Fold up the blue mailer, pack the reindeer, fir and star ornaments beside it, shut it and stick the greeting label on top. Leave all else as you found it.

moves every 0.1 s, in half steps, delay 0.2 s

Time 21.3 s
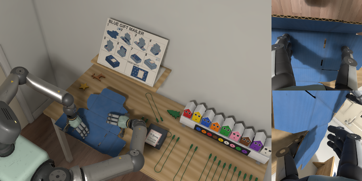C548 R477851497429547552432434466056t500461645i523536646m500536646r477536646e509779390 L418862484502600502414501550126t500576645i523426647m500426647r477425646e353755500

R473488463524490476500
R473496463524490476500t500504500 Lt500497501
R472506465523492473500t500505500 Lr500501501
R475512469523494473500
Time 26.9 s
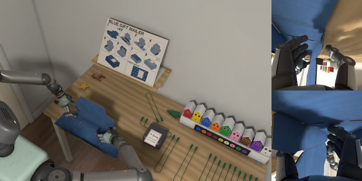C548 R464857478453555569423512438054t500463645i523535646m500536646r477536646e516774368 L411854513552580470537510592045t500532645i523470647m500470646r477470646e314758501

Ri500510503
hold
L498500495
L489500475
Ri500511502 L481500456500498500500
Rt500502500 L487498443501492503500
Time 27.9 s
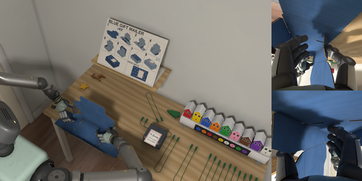C548 R464857478453555569423512438055t500462645i523535646m500536646r477536646e516774368 L409854502551582474531510595046t500533645i523470647m500470646r477470646e308758499

Re497512507 L555500472503470508500t500499500e554500512
L558502489504472506500t500499500
L552502502504478506500
L532500506501488503500t500499500
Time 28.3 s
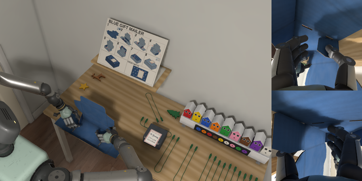C548 R464857478453555569423512438055t500462645i523535646m500536646r477536646e516774368 L419854493550586487509510599045t500533645i523470647m500470646r477470646e315758501

L506500501500498500500
Ri500512502 L469500495499510497500
L440500492498520495500
L426500503496526494500
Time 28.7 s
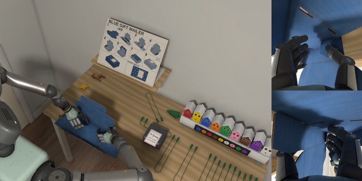C548 R464857478453554569423512438056t500462645i523536647m500536646r477536646e516774368 L426854493549587493498509600044t500531645i523470647m500470646r477470646e322758502

L422500517496526494500t500501500
Rt500503499 L409504524498518499500e427488482
L396506524499508506500
L391508520499504511500
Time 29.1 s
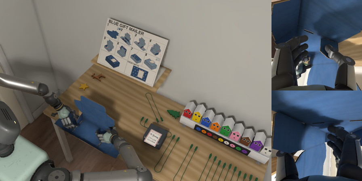C548 R464857478453555569423512438056t500462645i523536646m500536646r477536646e516774368 L412854494550585483516510598044t500531645i523470647m500470646r477470646e308758499

Rt500503500 L393512512500502513500
L415516485501502516500
L443518456501502521500
L487514448502502519500
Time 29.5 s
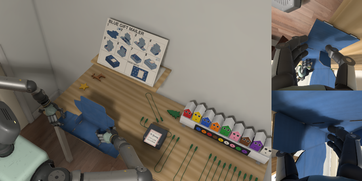C548 R464857478453555569423512438055t500463645i523536646m500536646r477536646e516774368 L388856498544588481519511597045t500532645i523470647m500470646r477470646e292757493

L526508457501500512500e546488524
L543496484
L545486517501500503500
Rt500502500 L548480533500502500500
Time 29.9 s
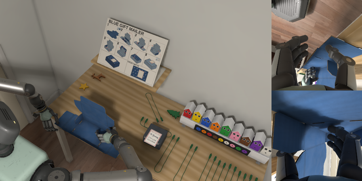C548 R464857478453555569423512438055t500463645i523536646m500536646r477536646e516774368 L383859488533593482519512597045t500532645i523470647m500470646r477470646e294756494

L552480535500504500500
L558484522499506502500
L565488508497508501500r500501500
L561494488495510502500
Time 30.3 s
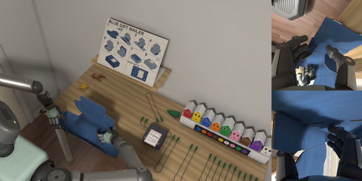C548 R464857478453555569423512438055t500463645i523536646m500536646r477536646e516774368 L394856493532593481520513597045t500532645i523470647m500470646r477469647e304753498

L548500478494510504500
L528502482494506504500
L504502495497500501500
L475496517503494497500e474494494
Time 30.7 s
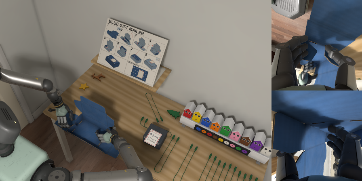C548 R464857478453554569423512438055t500463645i523536646m500536646r477536646e516774368 L405854493529593477526516595045t500532645i523470647m500470646r477470647e318752501

L453492531502488496500e442494491
L444492520487472494500e423506484
Rt500501499 L443496504474454494500e406522479
L446500493465448495500e409532473
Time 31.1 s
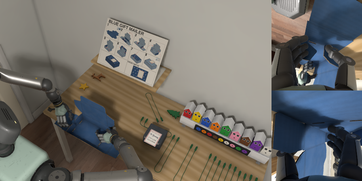C548 R464857478453554569423512438055t500463645i523536646m500536646r477536646e516774368 L403853495530592477523516596045t500532645i523470647m500470646r477470646e314752501

L450502488461446493500e410534467
Rt500502500 L457504484460448490500e414534462
L456508480459448488500e415532456
L463514480460452481500e422536450
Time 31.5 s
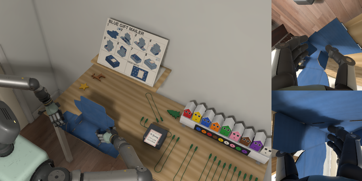C548 R464857478453555569423512438055t500462644i523536646m500536646r477536646e516774368 L391853494544584470489538592045t500532645i523470647m500470646r477470646e294757495

L466524478458456476500e431536448
L472534474457458469500e448538456
L477536474459460465500e460536462
L475540473461460464500e477536474
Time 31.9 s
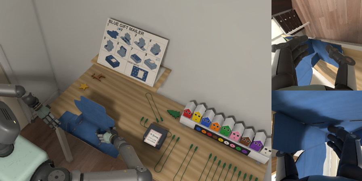C548 R464857478453555569423512438056t500462645i523536646m500536646r477536646e516774368 L383856489566567467465567566045t500532645i523470647m500470646r477470646e277765484

Ri500513502 L475540473460458464500e491546482
L477540474460458464500
L481546474461460464500
Rt500503500 L507556481470468470500
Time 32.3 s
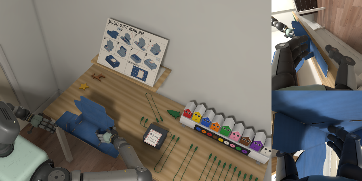C548 R464857478453555569423512438056t500462645i523536646m500536646r477536646e516774368 L378864483589538475471590532045t500532645i523470647m500470646r477470646e271773477

L533568487475474477500
L554554498486484487500
L559532510
Ri500513502 L541514512
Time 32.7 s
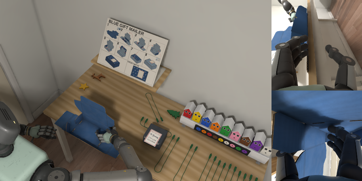C548 R464857478453555569423512438055t500462645i523536646m500536646r477536646e516774368 L378874479598515491485599505045t500532645i523470647m500470646r477470646e279794476

Ri500513503
L502500501
hold
hold
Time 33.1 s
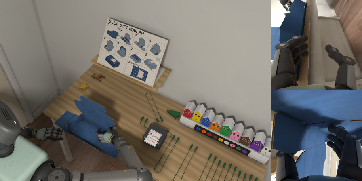C548 R464857478453554569423512438055t500463645i523536646m500536646r477536646e516774368 L387880481599511495489599501045t500532645i523470647m500470646r477470646e284801477

Rt500502500
L509496504
L524492511
L528482515500502500500
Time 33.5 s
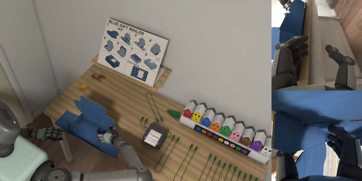C548 R464857478453555569423512438055t500463645i523536647m500536646r477536646e516774368 L387880481599511495489599501045t500532645i523470647m500470646r477470646e284801477

L517468515500506500500
L508460510500514504500r500499500
L503456508502524510500r500498500e495440529
Ri500513502 L504458506503532512500r500497500
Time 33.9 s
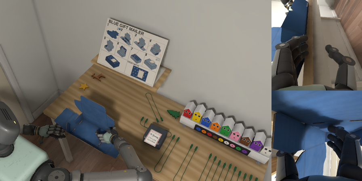C548 R464857478453554569423512438055t500463645i523536647m500536646r477536646e516774368 L392875484599512492489599501045t500532645i523470647m500470646r477471646e285799479

L506462507504536515500
L509460504498532514500r500495501
Rt500504500 L514454502487528514500
Ri500512502 L516456494478516514500
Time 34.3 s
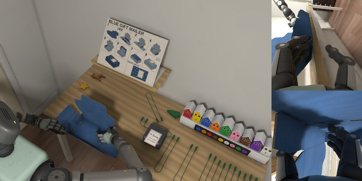C548 R464857478453555569423512438056t500462645i523536647m500536646r477536646e516774368 L393867485593521470480598506044t500532645i523470647m500470646r477472646e285786485

L517460488471502511500m500497501
L514464484467492509500m500496501
L511470481465488508500m500495501r500500499
L511472481467488509500r500501499
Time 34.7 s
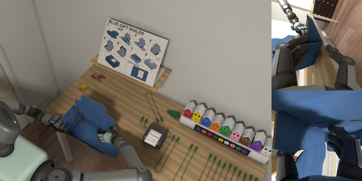C548 R464857478453554569423512438055t500463645i523536647m500536646r477536646e516774368 L396858483589522460472596490042t500532645i523470647m500473646r477468647e285780487

Rt500503499 L514472480467488509500m500495502
L516474481467490509500m500495501r500501500
L518476480471490506500m500495501
L523480480477492502500
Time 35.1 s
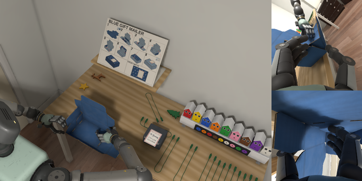C548 R464857478453554569423512438055t500463645i523536647m500536646r477536646e516774368 L398852479591518464468588464044t500532645i523470647m500470647r477469646e281779485

Ri500511502 L528488482487494499500e514506509
L533496491498498499500
L531498504508500502500m500501500
L529500513515502505500m500503499
